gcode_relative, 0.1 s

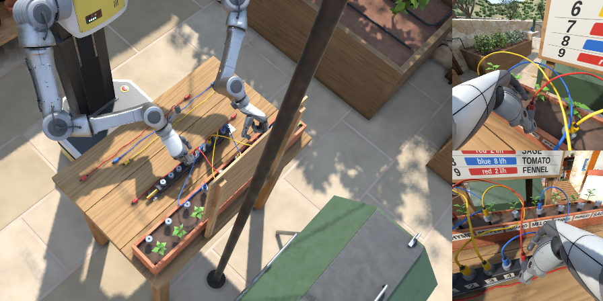R 681 -57 70, 28 50 -82, 87 -50 -1, 14, tips 16 29 122, 18 72 123, 7 47 80, -11 43 71. L 825 138 130, 41 -44 -80, -71 -71 2, 14, tips 16 -29 122, 18 -72 124, 7 -47 80, -11 -43 71. Base. Camera 1229 -707 1708, -25 41 -88, 72 68 11

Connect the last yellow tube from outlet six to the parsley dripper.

T1 G91 G1 X-5.8 Y-9.3 Z16.1 A0.0 B0.0 C0.0 S14.4
T2 G91 G1 X-7.5 Y8.4 Z15.7 A0.0 B0.0 C0.0 S13.7
